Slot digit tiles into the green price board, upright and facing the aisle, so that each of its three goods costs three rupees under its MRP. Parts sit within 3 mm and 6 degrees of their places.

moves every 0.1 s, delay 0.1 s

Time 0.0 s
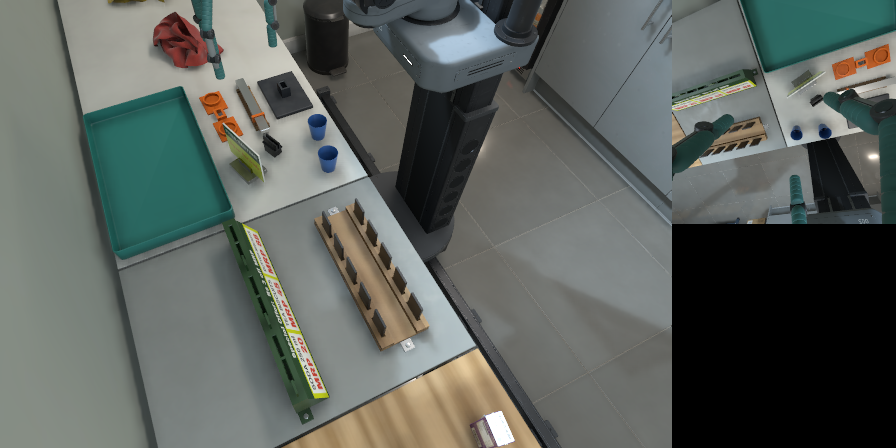C558 R453625417501600490423507564128e503546454

hold
R503502498499497500500
R507505496498491500500
R516510491497482501500
R525516486495471502500
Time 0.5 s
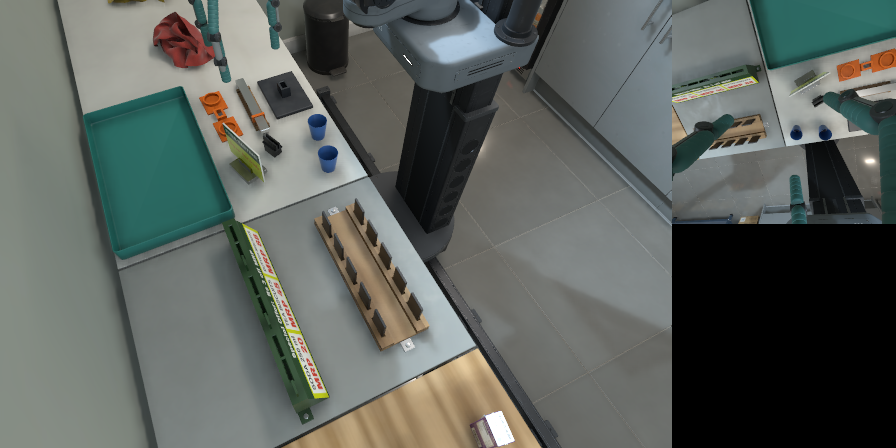C558 R456627415502599488415508552128e504546455

R534520480492462503500
R538523478491457504500
R540525478490455505500
R541525477488455506500
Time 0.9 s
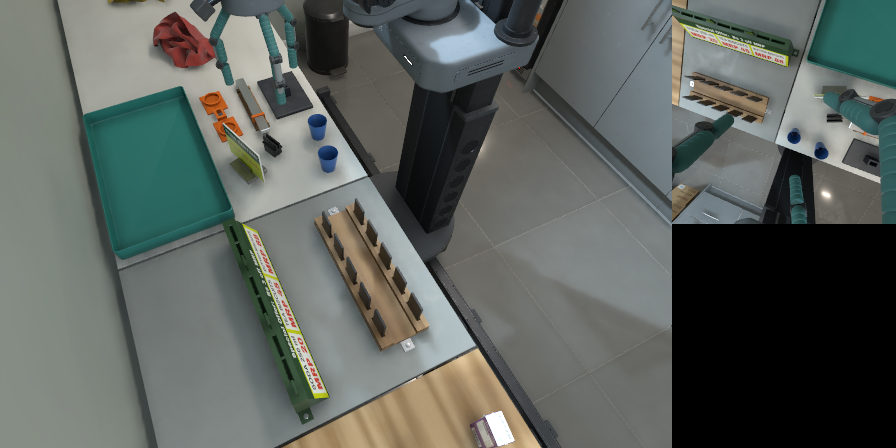C558 R474639404507597477401503483128e510545457

R541524477487455507500
R541525477487455508500
R541525477486456510500
R540525476485457511500
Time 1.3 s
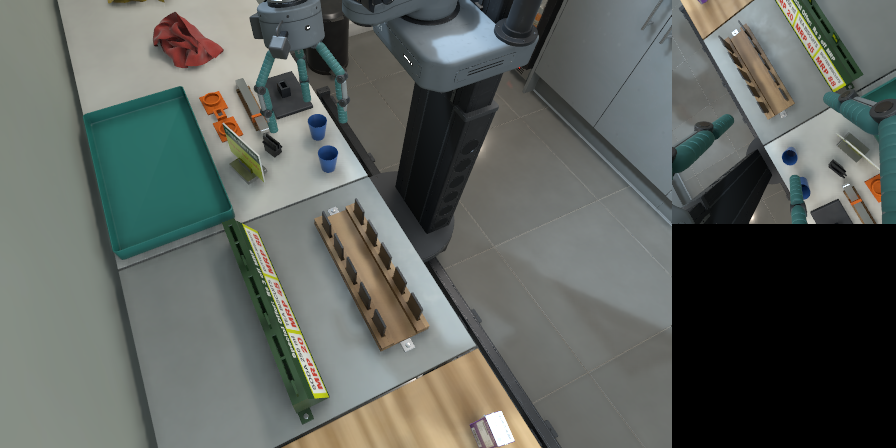C558 R490648395513593467428485432128e510545458

R538523478486460512500
R534520481487465511500
R530518482487469510500
R526516484488472510500e489507488
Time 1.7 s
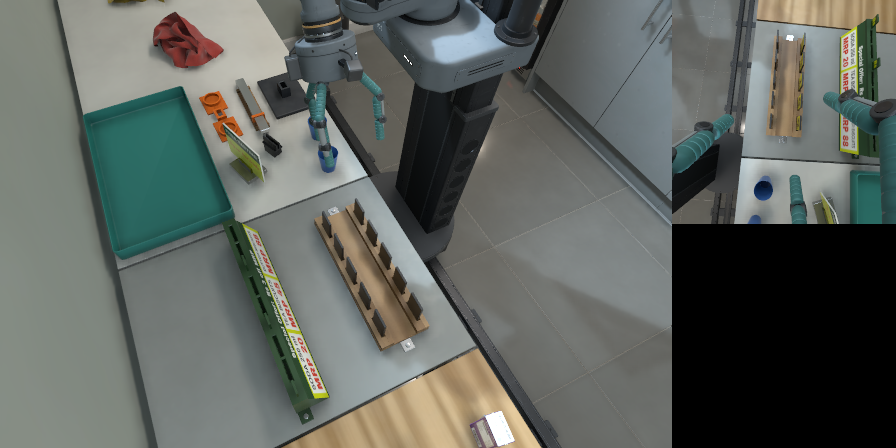C558 R505658387518589457477462410128e507546452

R524514486489475510500e490509490
R523513487489476509500e493511490
R524514486489476510500e498515490
R527516483487474512500
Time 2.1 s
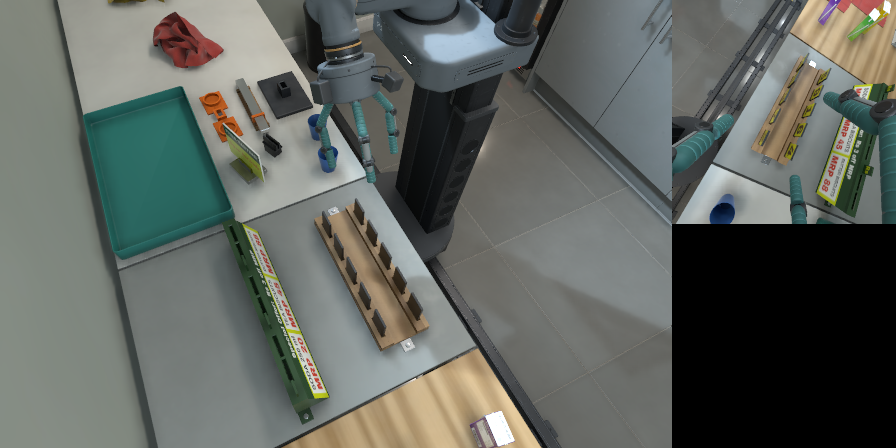C558 R515664381521585452518448416128e505551447

R530517482486472513500
R532518481485471515500
R532518480484471516500
R527515484486476513500
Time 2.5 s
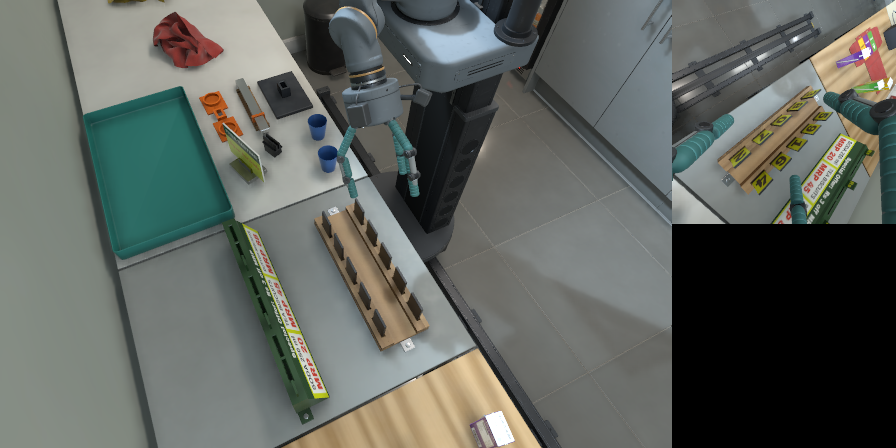C558 R528673374524580445561443445128e510563444

R518509489490484508500
R509504493494491504500
hold
R501500498
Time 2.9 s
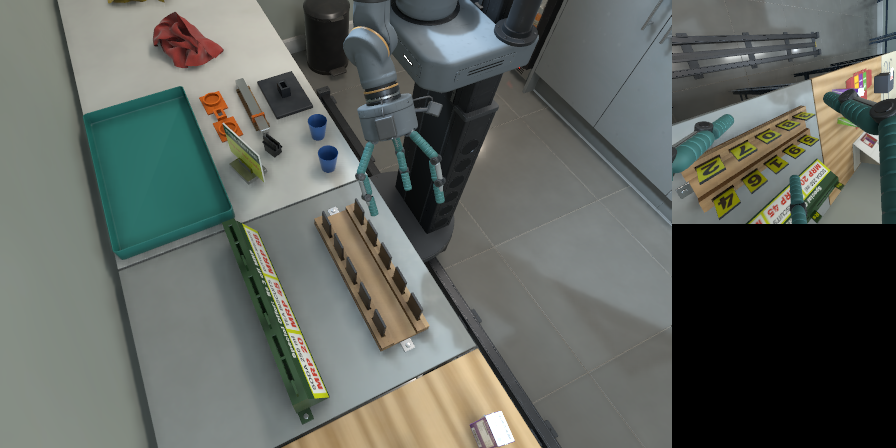C558 R533675371527577442574445461128e513568444

hold
hold
hold
R495502498500500500460
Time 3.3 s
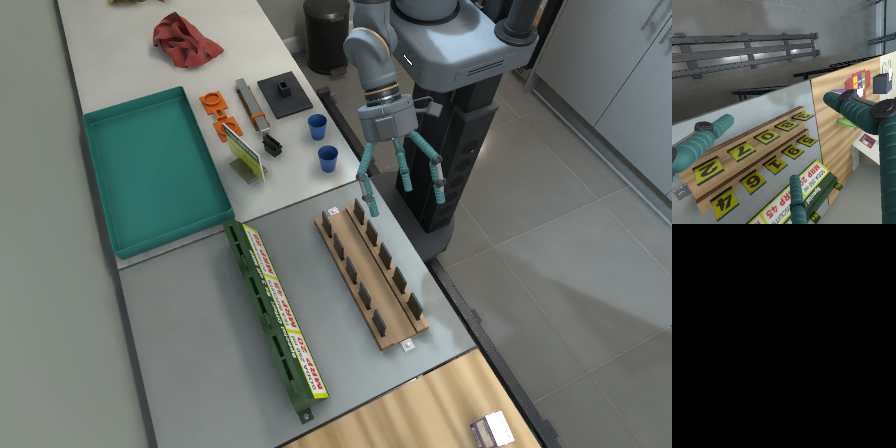C558 R533675371527577442573444461128e513568444

R491504495500500500460
R486507492499500499460
R482508490
R480508490
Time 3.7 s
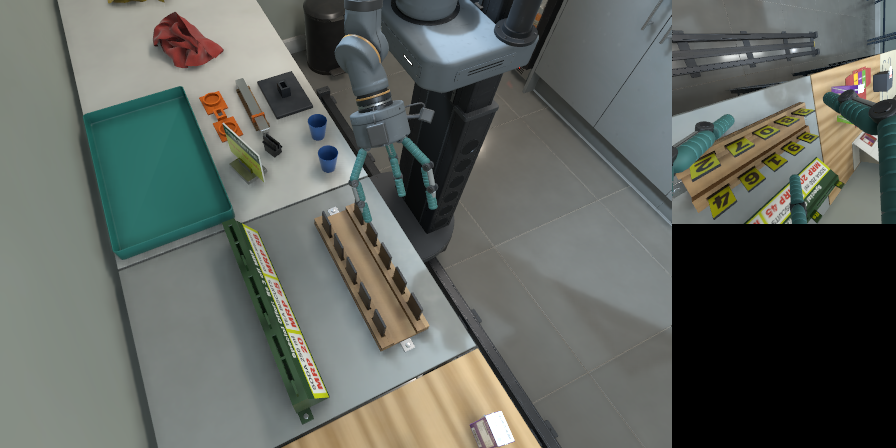C558 R528678368528576441573443462122e509571440

R481508490499501500460
R482509489499500500460
R481509490499500500460
R480509489499500500460
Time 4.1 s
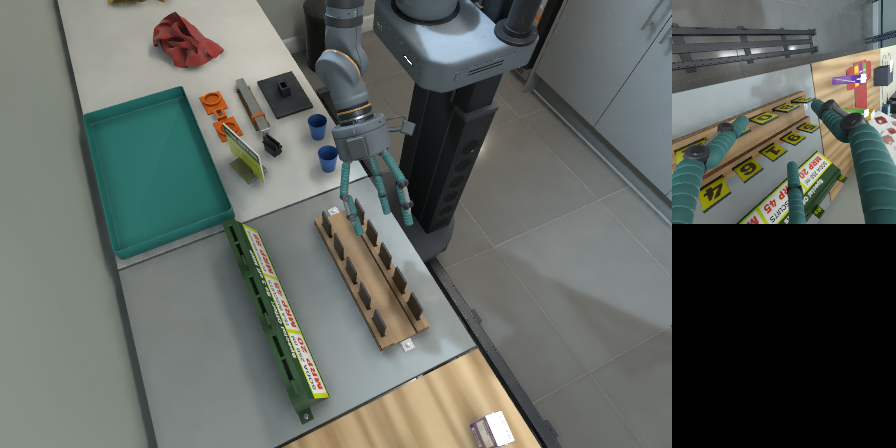C558 R519682363528575440573443462087e503575436

R481509490499500500460e486510489
R481508490499501499460e485509489
R481509490499501500463e487510490
R481509489499500500500
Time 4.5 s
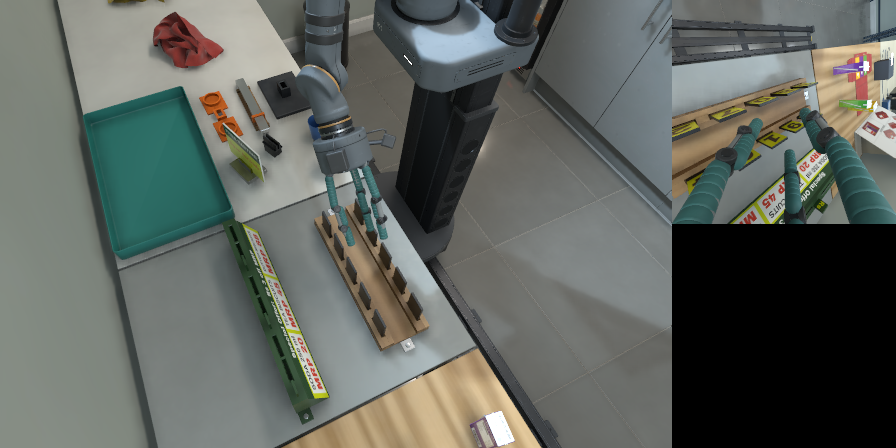C558 R511686359528574439572442463051e497579431

R482509490499500500500
R485507492
R489505494499501500500
R495503497
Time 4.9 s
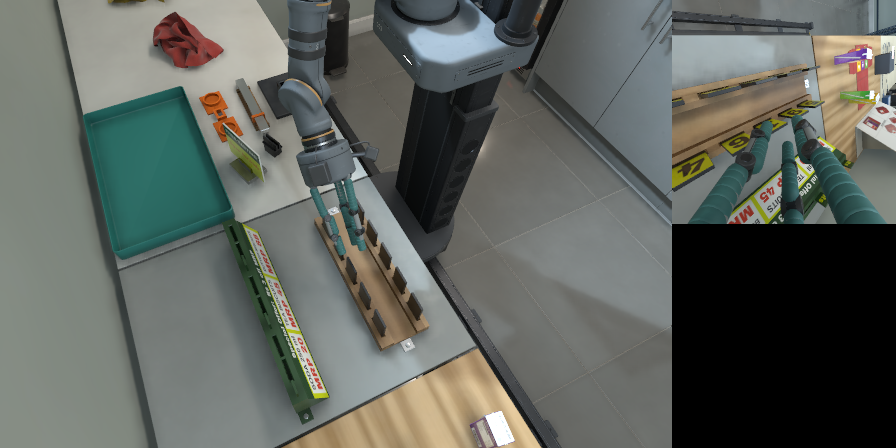C558 R505689355529573439572441463032e492583428

R498501499
hold
hold
R501503498
R502508495
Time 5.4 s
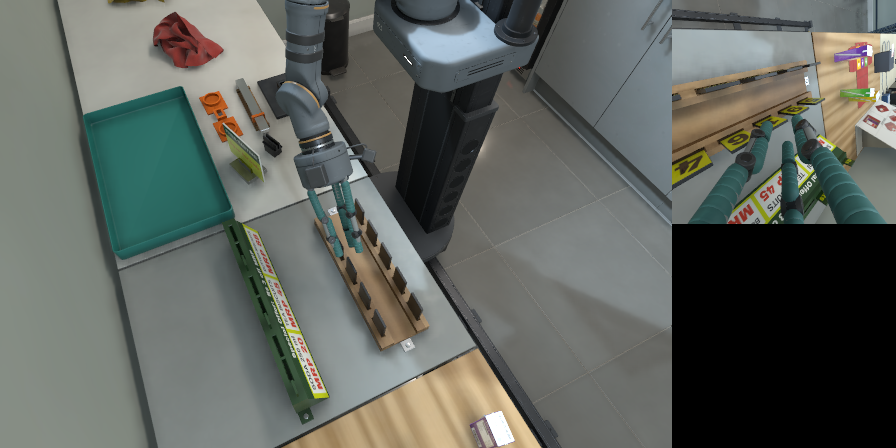C558 R504690355528573438572441463032e492584428

R504515492
R505520489
R505521489
R504519490
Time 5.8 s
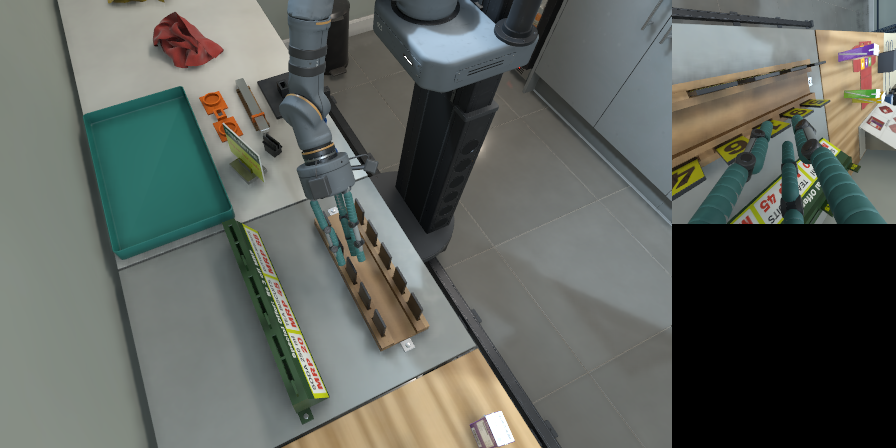C558 R506696351529573438572441463032e493591423

R503515493
R502510496
R501505498
hold
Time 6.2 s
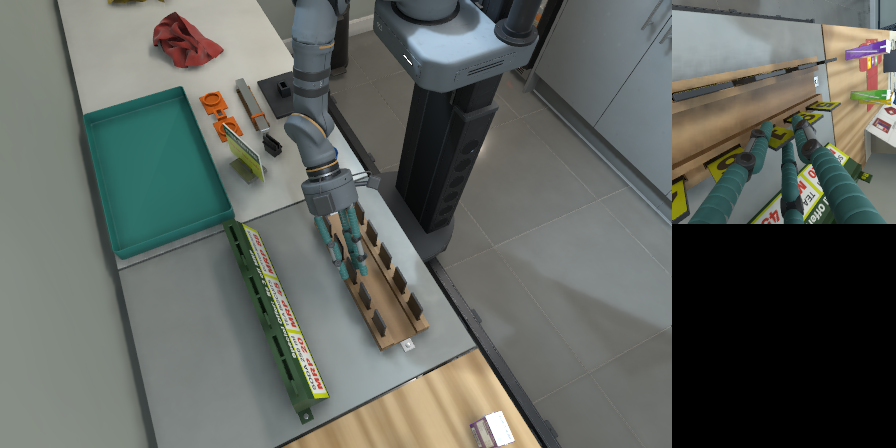C558 R507702348529573438572441463032e493596421

hold
R499499500500500500468
hold
R500500500
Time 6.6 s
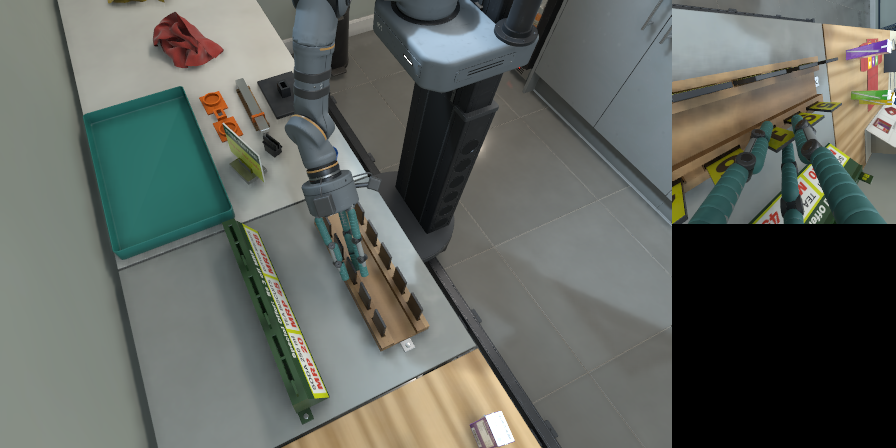C558 R507702348528573438572441463027e493596421

hold
hold
hold
hold
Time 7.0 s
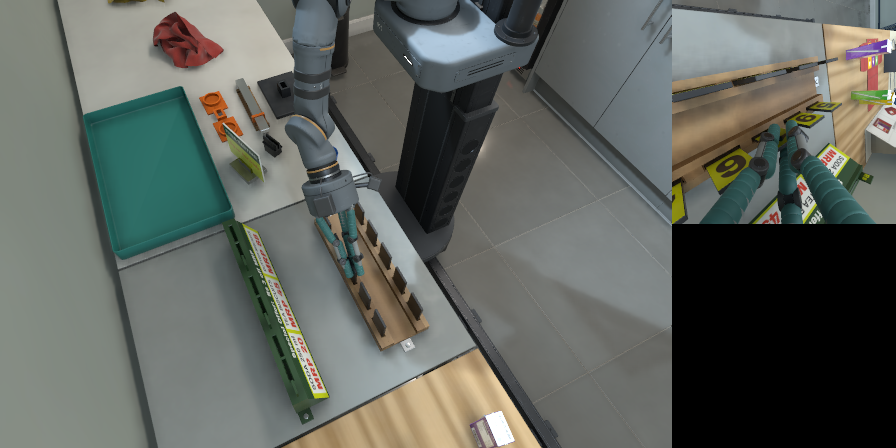C558 R507702348528573438572441463011e493596421

hold
R500499500
R500494500
R500487500
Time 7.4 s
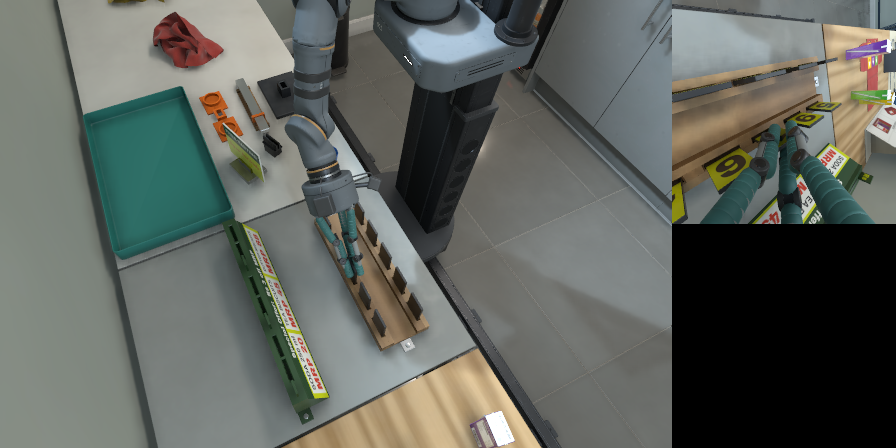C558 R507701348528573438572441463010e493595421

R500476500
R499466498
R496460490
R492460480
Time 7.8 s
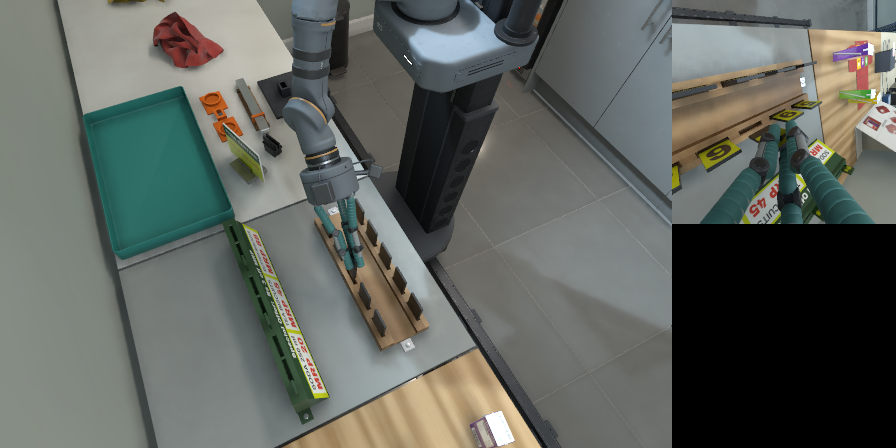C558 R506687347528573438572441463010e494584423

R486470468
R482482458
R479491453
R478496452
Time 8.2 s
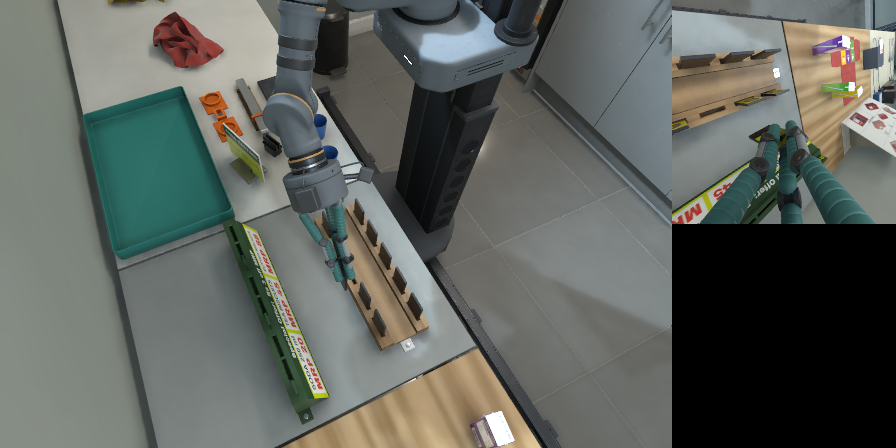C558 R499678330529573439572441463010e491580413

R477498452
R477498452
R477498452
R477499453
